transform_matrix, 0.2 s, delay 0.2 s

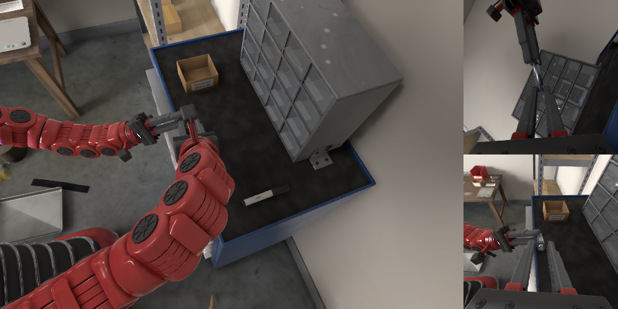R 700 71 160, 11 80 -60, 99 -15 -3, 24. L 696 125 113, 84 -28 47, 29 -49 -82, 12. Camera 628 -257 699, 23 38 -90, 93 -37 8
right matrix: 0.114 0.988 0.107 0.700 0.587 -0.154 0.795 0.071 0.802 -0.028 -0.597 0.160; gripper: 0.024
left matrix: -0.464 0.294 0.835 0.696 -0.823 -0.492 -0.284 0.125 0.328 -0.819 0.470 0.113; gripper: 0.012

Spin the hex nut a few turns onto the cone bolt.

right matrix: -0.830 0.548 0.103 0.700 0.399 0.455 0.796 0.071 0.389 0.702 -0.597 0.158
left matrix: -0.464 0.295 0.835 0.696 -0.823 -0.493 -0.283 0.124 0.328 -0.819 0.472 0.113; gripper: 0.000
